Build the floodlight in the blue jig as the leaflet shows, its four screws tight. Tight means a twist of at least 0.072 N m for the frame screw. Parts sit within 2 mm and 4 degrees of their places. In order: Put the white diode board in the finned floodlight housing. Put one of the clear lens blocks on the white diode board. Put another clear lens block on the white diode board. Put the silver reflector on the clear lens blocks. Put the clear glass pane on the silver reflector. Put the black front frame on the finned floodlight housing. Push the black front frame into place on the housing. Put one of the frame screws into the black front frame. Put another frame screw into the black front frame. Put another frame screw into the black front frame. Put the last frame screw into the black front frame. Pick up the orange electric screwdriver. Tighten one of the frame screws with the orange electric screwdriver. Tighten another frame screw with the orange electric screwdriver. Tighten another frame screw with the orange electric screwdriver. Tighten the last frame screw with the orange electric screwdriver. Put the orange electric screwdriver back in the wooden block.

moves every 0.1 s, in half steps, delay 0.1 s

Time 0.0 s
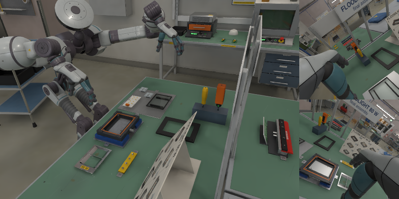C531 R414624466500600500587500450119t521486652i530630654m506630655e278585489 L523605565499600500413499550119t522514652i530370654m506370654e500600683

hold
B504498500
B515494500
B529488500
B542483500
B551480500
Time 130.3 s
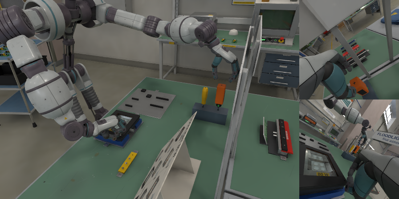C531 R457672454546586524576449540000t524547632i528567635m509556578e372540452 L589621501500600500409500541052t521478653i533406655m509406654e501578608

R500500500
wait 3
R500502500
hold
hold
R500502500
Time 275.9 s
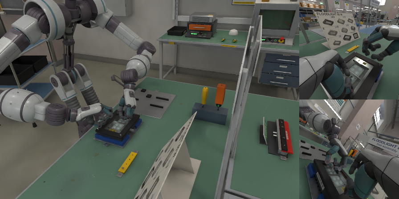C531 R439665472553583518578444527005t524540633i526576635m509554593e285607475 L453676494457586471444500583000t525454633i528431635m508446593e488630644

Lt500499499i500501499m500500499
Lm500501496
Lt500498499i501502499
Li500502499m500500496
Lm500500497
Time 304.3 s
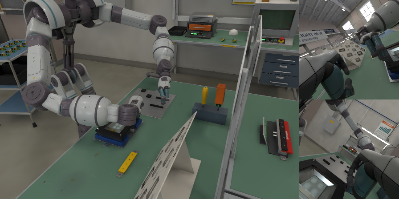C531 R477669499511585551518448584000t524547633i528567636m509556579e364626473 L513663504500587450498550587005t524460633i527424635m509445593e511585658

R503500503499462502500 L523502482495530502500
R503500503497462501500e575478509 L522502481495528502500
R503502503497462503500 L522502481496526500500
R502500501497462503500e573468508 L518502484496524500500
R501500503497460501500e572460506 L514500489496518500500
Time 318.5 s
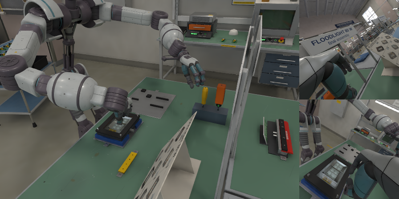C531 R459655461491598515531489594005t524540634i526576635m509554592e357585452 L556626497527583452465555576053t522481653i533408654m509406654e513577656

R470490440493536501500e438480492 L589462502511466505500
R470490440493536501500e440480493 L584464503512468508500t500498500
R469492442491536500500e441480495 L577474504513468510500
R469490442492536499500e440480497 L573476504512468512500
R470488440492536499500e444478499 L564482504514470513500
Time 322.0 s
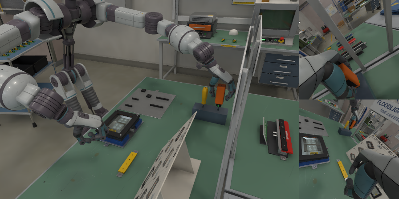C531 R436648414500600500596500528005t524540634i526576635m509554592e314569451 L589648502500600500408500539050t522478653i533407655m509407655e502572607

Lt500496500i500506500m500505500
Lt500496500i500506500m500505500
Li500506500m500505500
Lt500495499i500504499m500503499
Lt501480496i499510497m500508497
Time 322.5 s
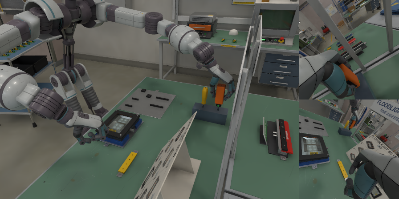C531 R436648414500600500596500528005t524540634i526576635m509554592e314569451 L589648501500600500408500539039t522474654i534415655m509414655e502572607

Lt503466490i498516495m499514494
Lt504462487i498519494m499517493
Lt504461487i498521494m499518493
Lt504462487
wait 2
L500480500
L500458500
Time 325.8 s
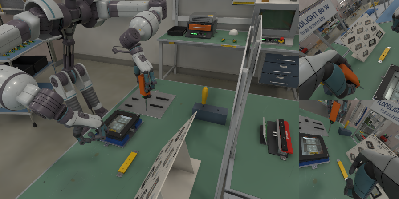C531 R436648414501600500596500528005t524540634i526576635m509554592e314569451 L485627495502600500436501576035t522471653i534415655m509414654e509553622

L458506505502506501500e498504490
L481504503e498502495
Le498500499
hold
hold
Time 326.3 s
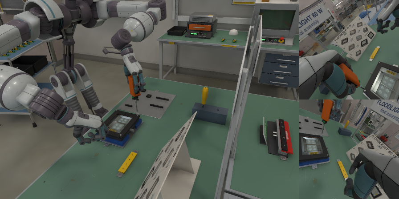C531 R436648414500600500596500528005t524540634i526576635m509554592e314569451 L474629497502600501439500579035t522471653i534415655m509414654e509554620

L503510503501500503500
L504518506498500504500
L504518506
L501510503
L499502502
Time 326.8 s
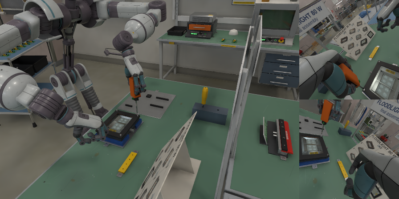C531 R436648414500600500596500528005t524540634i526576635m509554592e314569451 L475632498500600501439500579035t522471653i534415655m509414654e509557622

hold
hold
hold
L500500500
L501504498
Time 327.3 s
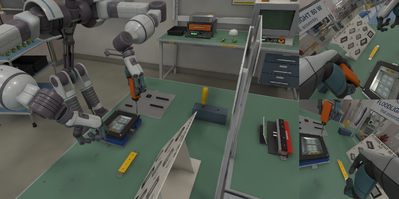C531 R436648414500600500596500528005t524540634i526576635m509554592e314569451 L475633498500600501439500579035t522471653i534415655m509414654e509557622

L503510499
L502512501
L500512500
L499512502
L499516502
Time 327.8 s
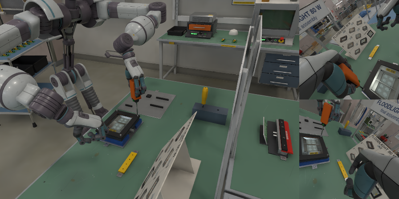C531 R436648414500600500596500528005t524540634i526576635m509554592e314569451 L475635498500600500439500579035t522471653i534415655m509414654e509559622

hold
L502518501
L502520501
hold
Lt503463487
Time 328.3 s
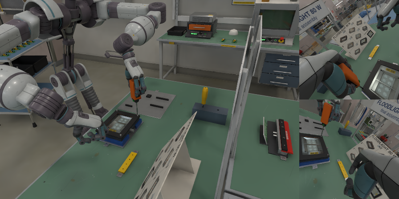C531 R436648414500600500596500528005t524540634i526576635m509554592e314569451 L475635498500600500439500579035t522471653i534415655m509415654e509559622

hold
hold
hold
hold
hold
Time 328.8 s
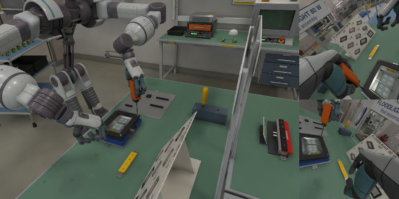C531 R436648414500600500596500528005t524540634i526576635m509554592e314569451 L475635498500600500439500579035t522471653i534416655m509415654e509560622

L502518501
L500520500
hold
hold
hold
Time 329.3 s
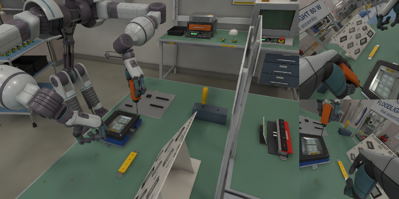C531 R436648414500600500596500528005t524540634i526576635m509554592e314569451 L475635498500600500439500579035t522471653i534416655m509415654e509560622

hold
L502520501
hold
L501520503
hold
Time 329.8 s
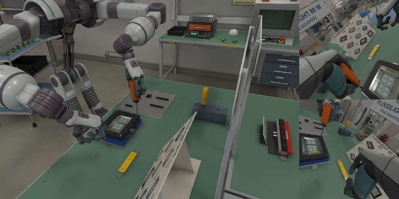C531 R436648414500600500596500528005t524540634i526576635m509554592e314569451 L475636498500600500439500579035t522471653i534416655m509415654e509560621

hold
L502520501
hold
L502522501
hold
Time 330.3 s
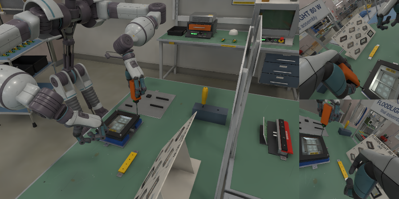C531 R436648414500600500596500528005t524540634i526576635m509554592e314569451 L475636498500600500439500579035t524471653i534415655m509416654e509560622

L499520502
hold
L498520499
hold
hold
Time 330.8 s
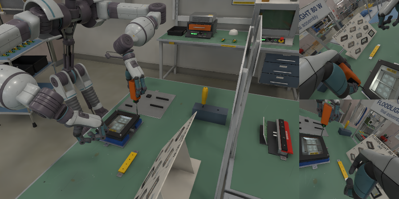C531 R436648414500600500596500528005t524540634i526576635m509554592e315569451 L475636498500600500438500578034t531472653i533414655m508419653e509560622

hold
L498518499502492501500
L500514500502480501500
L500510500502474501500
L500508500501474498500t498462487m499515494
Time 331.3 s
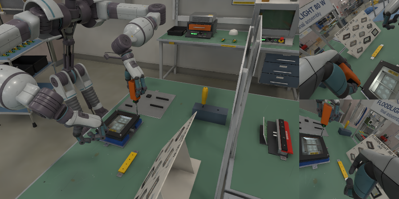C531 R436648414500600500596500528005t524540634i526576635m509554592e314569451 L475636498499600500430499572035t528472653i534415655m509418653e508561620

L500508500501484498500
Lt503462488i497521494m499518494
hold
hold
L502504501t505462488m499518493
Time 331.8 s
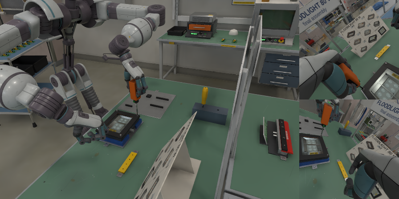C531 R436648414500600500596500528005t524540634i526576635m509554592e314569451 L475636498500600500424500564035t525471653i533415655m509416654e507562617

L502500501
L502498501
L500494500
L500492500e501490498
L500490500t504461487e501488498
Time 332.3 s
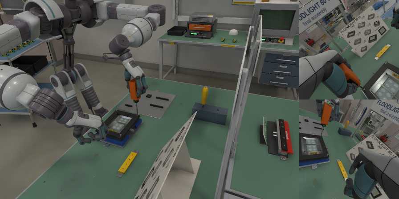C531 R436648414500600500596500528005t524540634i526576635m509554592e314569451 L475635498500600501424499564035t527472653i533415655m508417654e507562617

hold
hold
hold
hold
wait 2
L489488506500502500500
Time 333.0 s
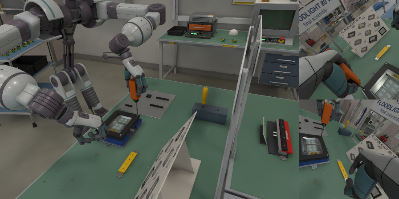C531 R436648414500600500596500528005t524540634i526576635m509554592e314569451 L475634498500600501423500564035t528472653i533415655m508418654e507560617

L475478511500504500500t504461487
L453478523500510500500
L431488533502514501500e501490503
L414492540502518501500e500490500
L408492540500520500500e499490497
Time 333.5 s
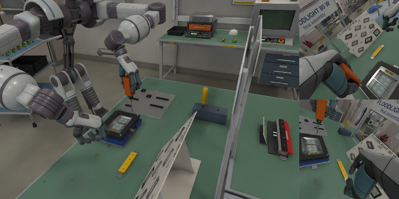C531 R436648414500600500596500528005t524540634i526576635m509554592e314569451 L466631502500600501428500569035t530472653i533415655m508418654e508559618

L413494538502520501500e498496495
L426496533502516501500e497498492
L447502525502512501500e497500492
L469506515e498502495
L486504507
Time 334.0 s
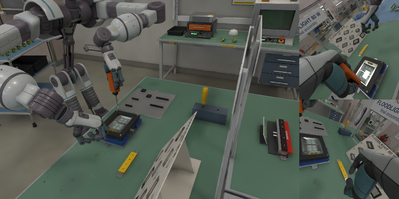C531 R436648414500600500596500528005t524540634i526576635m509554592e314569451 L446630511501600501439500580035t530472653i533415655m508419654e507558616

hold
hold
hold
L502504495499500502500
L504510491498500504500
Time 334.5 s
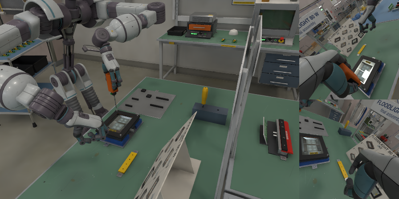C531 R436648414500600500596500528005t524540634i526576635m509554592e314569451 L444631512501600502440499580035t530472653i533415655m508419654e507558616

L503512493
L502508496
L500504500
hold
hold
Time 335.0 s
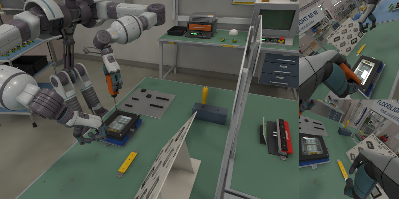C531 R436648414500600500596500528005t524540634i526576635m509554592e314569451 L444633510499600501440499580035t530472653i533415655m508419654e507560616

hold
L500494504
L501490507
L501492507
L499498506
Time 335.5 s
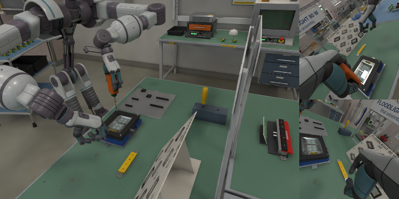C531 R436648414500600500596500528005t524540634i526576635m509554592e314569451 L445632511499600501440499580035t530472653i533415655m508419654e507560617

hold
hold
hold
L500502500
L502508501
L502512501
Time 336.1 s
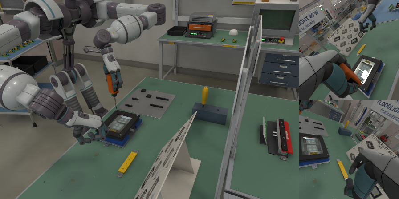C531 R436648414500600500596500528005t524540634i526576635m509554592e314569451 L444633512499600501440499580035t530472653i533415655m508419654e507560617

L500512500
L500512500
L500514500
L500516500
hold
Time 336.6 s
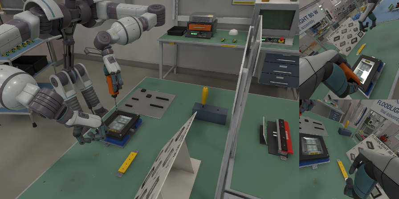C531 R436648414500600500596500528005t524540634i526576635m509554592e314569451 L445635512499600500440499580034t531472653i533415655m508419653e507562617

L502516501
hold
L501518503t495462487m500514494
hold
L502516501
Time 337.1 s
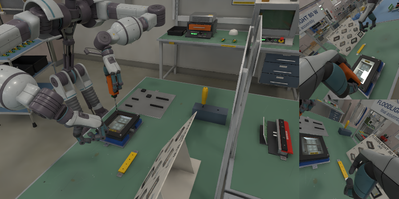C531 R436648414500600500596500528005t524540634i526576635m509554592e314569451 L444635512499600500440499580035t529472653i533415655m508418653e507563617

hold
L502516501
hold
hold
L501516503
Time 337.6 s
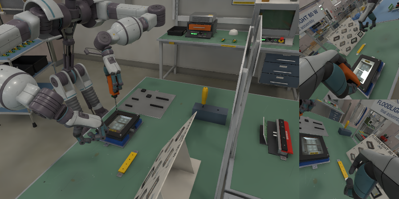C531 R436648414500600500596500528005t524540634i526576635m509554592e314569451 L445635512499600500440499580035t526471653i533415655m509417654e507563617

hold
L502516501
L500518500
hold
hold
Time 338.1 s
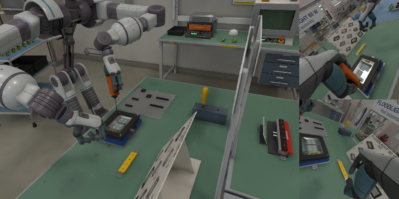C531 R436648414500600500596500528005t524540634i526576635m509554592e314569451 L444635512499600500440499580035t526471653i533415655m509417654e507563617

hold
hold
hold
L502518501
hold
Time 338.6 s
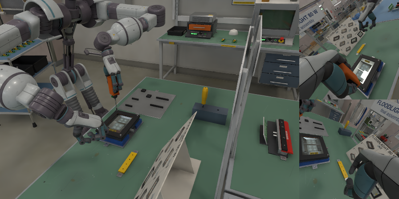C531 R436648414500600500596500528005t524540634i526576635m509554592e314569451 L444636512499600500440499580035t526471653i533415655m509417654e507563617

hold
hold
L501518503
hold
hold
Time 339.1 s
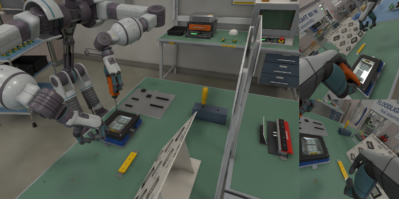C531 R436648414500600500596500528005t524540634i526576635m509554592e314569451 L445636512499600500439499580035t528471653i533415655m509418653e507563617

L500518500
Lt493462487i499523493m500513495
Lt493462487
hold
hold
L497514501500492500500
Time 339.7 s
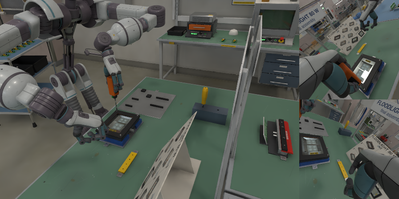C531 R436648414500600500596500528005t524540634i526576635m509554592e314569451 L445636512499600500438499579034t534471653i532414655m509421653e507564617

L497510501500478500500
L498508499503472499500
L498504499503474499500i498522494m499514494
L500504500501484498500
Lt501462487m499517493
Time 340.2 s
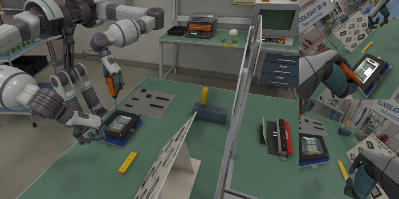C531 R436648414500600500596500528005t524540634i526576635m509554592e314569451 L444636512499600500425499566035t528471653i534415655m509417654e505566612

hold
hold
L500502500t503462487
L500498500
L500494500e501490498
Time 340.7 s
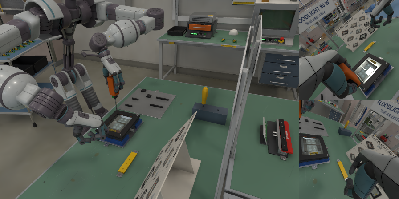C531 R436648414500600500596500528005t524540634i526576635m509554592e314569451 L445636512499600500423499564035t527471653i534414655m509417654e505567612

L500492500t503462487e501488498
L500490500
L499490502t504462487i497522493
hold
hold
